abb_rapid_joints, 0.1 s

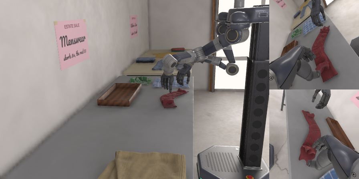R joints 7 -11 3 118 32 -84 -54, 352 -150 830, 2 2 -100, 68 73 3, 45, tips 15 17 125, 21 77 126, 4 77 125, -13 77 122, -27 80 110. L joints -40 62 90 89 -31 -112 -124, 459 146 876, 0 0 -100, -16 99 0, 46, tips 15 -17 124, 21 -78 125, 3 -78 125, -13 -77 122, -28 -80 109. Torso joints 599. Base. Camera 422 1674 1357, 17 -94 -30, -99 -16 -5
T_ROB_R: MoveAbsJ [7.4,-11.4,2.6,118.1,32.0,-84.0,-53.8], vmax, fine, tool0;
T_ROB_R: g_MoveTo 45.4;
T_ROB_R: Set_thumb [14.8,16.8,124.6];
T_ROB_R: Set_index [21.2,77.2,125.6];
T_ROB_R: Set_middle [4.2,77.2,125.3];
T_ROB_R: Set_ring [-13.0,77.3,121.9];
T_ROB_R: Set_little [-27.4,79.5,109.6];
T_ROB_L: MoveAbsJ [-40.2,61.7,90.0,88.7,-31.3,-112.1,-123.6], vmax, fine, tool0;
T_ROB_L: g_MoveTo 46.1;
T_ROB_L: Set_thumb [14.7,-16.5,124.4];
T_ROB_L: Set_index [20.8,-77.5,125.1];
T_ROB_L: Set_middle [3.5,-77.7,125.3];
T_ROB_L: Set_ring [-12.8,-77.3,121.6];
T_ROB_L: Set_little [-27.7,-79.7,109.2];
Set_torso [598.7];
Set_base [0.0,0.0,0.0];

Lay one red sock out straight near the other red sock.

T_ROB_R: MoveAbsJ [7.7,-11.6,3.0,118.8,32.3,-84.9,-54.0], vmax, fine, tool0;
T_ROB_R: g_MoveTo 45.6;
T_ROB_R: Set_thumb [15.0,16.6,124.6];
T_ROB_R: Set_index [21.1,77.3,125.6];
T_ROB_R: Set_middle [4.2,77.3,125.2];
T_ROB_R: Set_ring [-13.0,77.5,121.9];
T_ROB_R: Set_little [-27.4,79.7,109.6];
T_ROB_L: MoveAbsJ [-40.5,62.4,89.4,89.2,-31.9,-112.7,-123.0], vmax, fine, tool0;
T_ROB_L: g_MoveTo 46.3;
T_ROB_L: Set_thumb [14.8,-16.3,124.4];
T_ROB_L: Set_index [20.8,-77.7,125.1];
T_ROB_L: Set_middle [3.5,-77.7,125.2];
T_ROB_L: Set_ring [-12.7,-77.5,121.6];
T_ROB_L: Set_little [-27.5,-80.3,109.2];
